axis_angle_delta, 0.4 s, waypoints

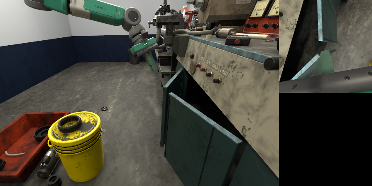R 529 -302 735, 44 -21 -87, -78 -56 -26, 0. Camera 506 -915 909, -7 90 -44, 100 6 -3

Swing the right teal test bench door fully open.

position: 8.3 2.3 0.2; rotation: -0.47 -0.85 0.24 6.6; gripper: 0.0
